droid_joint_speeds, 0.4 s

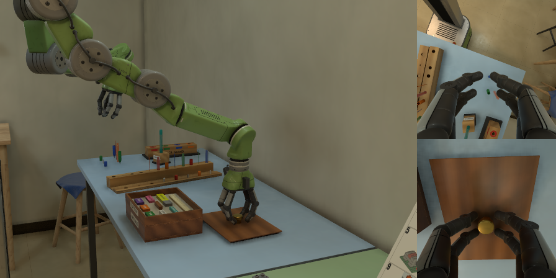R joints -1 28 23 17 23 -81 21, 586 -191 27, 0 -1 -100, 100 6 0, 28, tips 18 -22 147, 18 22 147, -18 22 147, -18 -22 146. L joints 48 10 60 31 105 151 -5, 345 562 239, -31 -4 -95, -32 95 6, 11, tips 18 13 147, 18 -14 147, -18 -26 147, -18 28 147. Torso joints 825. Base. Camera -33 -1438 572, 38 90 -21, 92 -38 1

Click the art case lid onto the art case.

[0.00, 0.01, -0.02, 0.00, 0.00, 0.01, 0.00, 0.83, 0.000, 0.009, 0.000, 0.000, -0.009, 0.000, 0.000, -0.008, 0.000, 0.000, 0.007, 0.000, 0.00, 0.00, 0.00, 0.00, 0.00, 0.00, 0.00, 0.91, 0.000, 0.000, 0.000, 0.000, 0.000, 0.000, 0.000, 0.000, 0.000, 0.000, 0.000, 0.000, 0.000, 0.000, 0.000, 0.000]
